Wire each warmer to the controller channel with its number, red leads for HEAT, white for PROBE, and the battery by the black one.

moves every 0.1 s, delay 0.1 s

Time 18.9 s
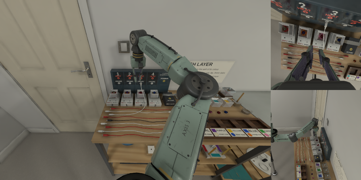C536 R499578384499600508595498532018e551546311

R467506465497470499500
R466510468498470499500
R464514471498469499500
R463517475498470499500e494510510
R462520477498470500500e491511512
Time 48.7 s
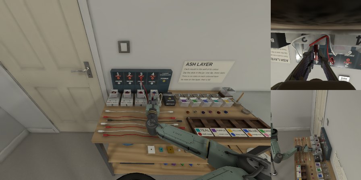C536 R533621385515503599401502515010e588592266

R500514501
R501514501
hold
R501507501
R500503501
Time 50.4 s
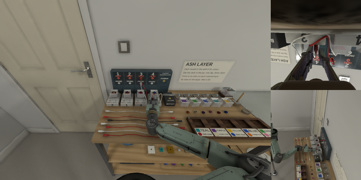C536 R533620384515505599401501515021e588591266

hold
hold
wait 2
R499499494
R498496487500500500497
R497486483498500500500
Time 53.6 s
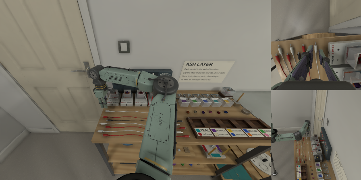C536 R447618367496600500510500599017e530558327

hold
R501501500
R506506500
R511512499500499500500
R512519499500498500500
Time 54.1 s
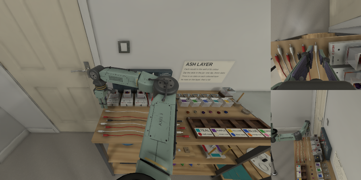C536 R449621367497600500510500600018e532559326

R510522499500497500500
R507522499e507508499
R504520499
R501514500
R500510500
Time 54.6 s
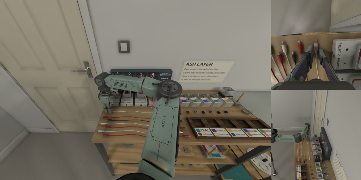C536 R452630366497600500507500600017e535564326

hold
hold
R500501500500500500483
hold
hold
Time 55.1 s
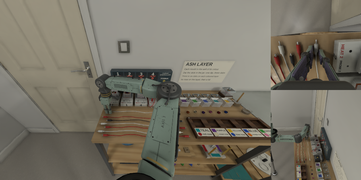C536 R452632366497600500507500600014e535564327

hold
hold
hold
hold
hold
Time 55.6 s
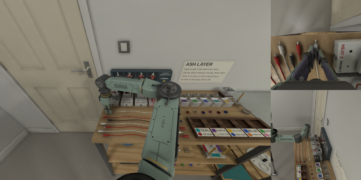C536 R452632366497600500507500600010e535564327

R503487501
R509472502
R521460503e514479488
R532459504501499500500
R539462505509495501500
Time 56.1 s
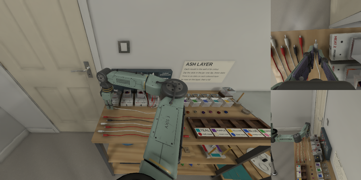C536 R460618368497600501507499600010e541557322

R541471506516490501500
R538479507521484499500e541488466
R535484507523480497500e539491464
R532488507523477495500e537497464
R531490507523477493500
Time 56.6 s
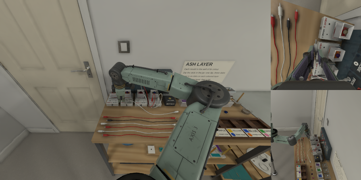C536 R479606371493593535477464590010e562553304

R529492507523477491500
R527493506523478489500
R527495507523479487500
R526496507523481486500e524507464
R525498507523482485500
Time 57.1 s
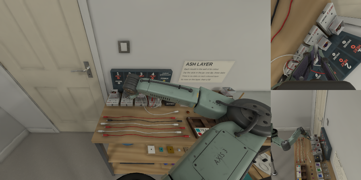C536 R494603375490573568437443553010e577557286

R525499506524483483500
R524501507524484481500
R524502507524486480500
R523503507524488479500
R522504508524490478500
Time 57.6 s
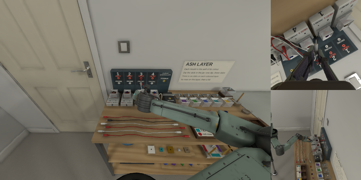C536 R508604379488539592408461505010e586567270

R521508509524491477500
R520511509523493478500
R517514509522495479500
R513517509519497482500
R508519508512499489500
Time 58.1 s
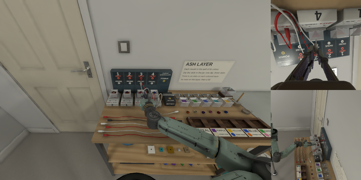C536 R517611383487507599401498487010e589591261

R505517507505500495500
R502511504
hold
hold
hold
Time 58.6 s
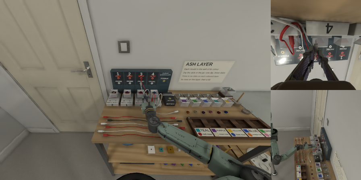C536 R517615385488505599401501488010e588598260

hold
R500501500500500499500
R500503500
R500505501
R500505501
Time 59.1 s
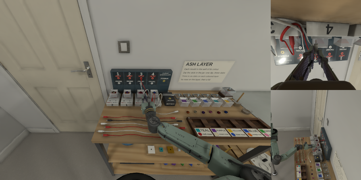C536 R517616385488505599401502488010e588598261

R500504500
R500504500
R501504500
R500504500
R500507500
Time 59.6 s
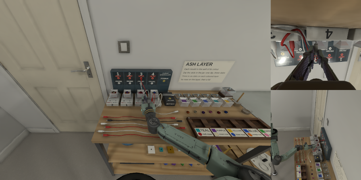C536 R517618385488505599401502488010e588600260

R500510500
R500512500
R500514500
R500513500499500500500
R500514501
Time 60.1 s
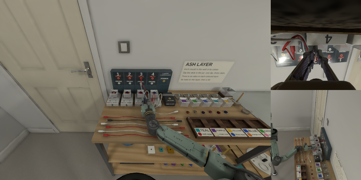C536 R517621385488502599401502488010e587606260

hold
R500510501
R500505501
R500501501
R500498501
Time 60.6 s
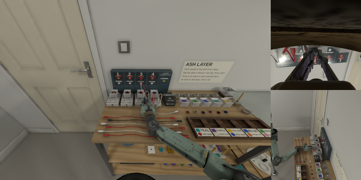C536 R517622385488504599401502488010e587605260

R500497501
R500496500
hold
hold
R500496500501500500510
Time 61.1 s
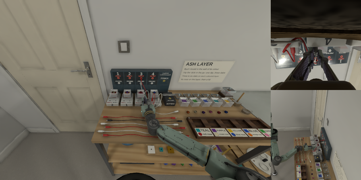C536 R517622384488506599401502488010e587602260

hold
hold
hold
hold
hold
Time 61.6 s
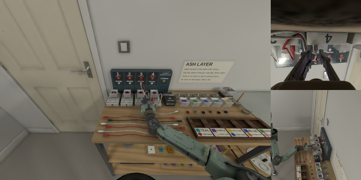C536 R517620385488505599401502488021e587603260

hold
R500501500
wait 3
R501499494
R502497488500500501497
R502491484499500508500
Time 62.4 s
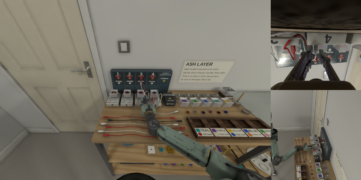C536 R518620382488505599401501488019e588602258

R503485485497501517500
R504482487492503528500
R504483490487504537500
R505484493483506542500
R505485495482508542500
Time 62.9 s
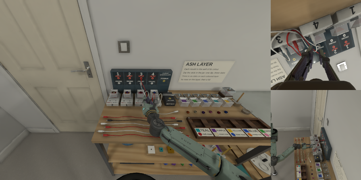C536 R520612376488516598414449498018e589600250

R507486495481510542500
R507488496481512541500
R508489497481514540500
R509490497480516539500
R510490497480519538500
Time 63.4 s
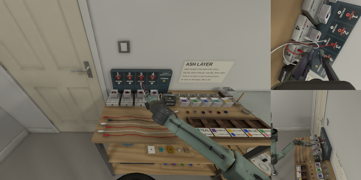C536 R524605374490541591475411537018e590593251

R510491497480521537500
R511492497481523536500
R512493497481525534500
R513493497481528532500
R514494498481529530500e498487519
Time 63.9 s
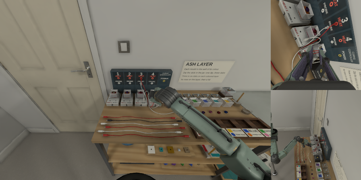C536 R530601372492564576550436559018e589592260

R516494498481531529500e498485518
R517494498482534528500e497484518
R517496497482535526500e496484518
R518496497482537524500
R519497497483538521500
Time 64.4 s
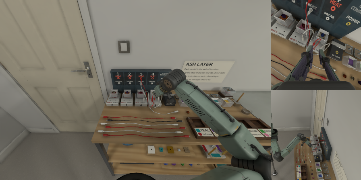C536 R539598371495584555597490524018e587584269

R520498498483539519500
R521499498483540517500e495480514
R523500497483541515500
R524502496484542512500
R526504496484543509500e495472506
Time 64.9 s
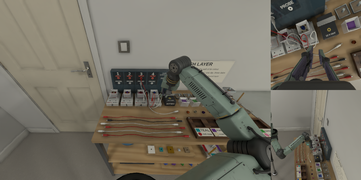C536 R550597369499596529586516452018e585576276

R528506496485543507500e494466505
R531507496486542504500e493466503
R535514495487539502500e494478504
R539520495489533500500e497492503
R537529495494520500500e502507499
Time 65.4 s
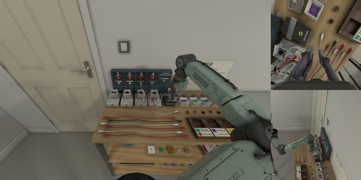C536 R568604367503600503530502405018e582563279

R532535497
R522534498
R509524499
R502514499
R500505500
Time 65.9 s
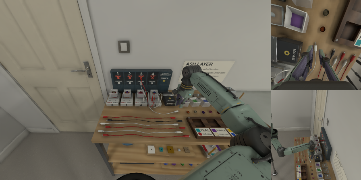C536 R577618366503600501524500403018e584570276

hold
hold
R495505499
R489512498
R487519497
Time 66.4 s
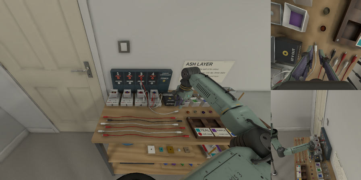C536 R575620365503600501524500403018e585572276

R489522497500499500500e502507497
R493523498e502509497
R497520499e501509500
R499515500
R499509500
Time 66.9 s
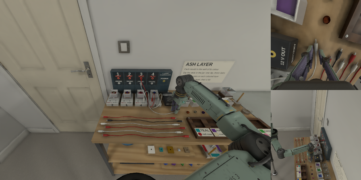C536 R572631364503600501525500403018e585576275

R500504500
hold
R500501500500500500482
hold
hold
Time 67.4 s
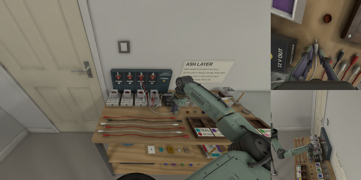C536 R572632365503600501525500403011e585577275

hold
hold
hold
hold
hold
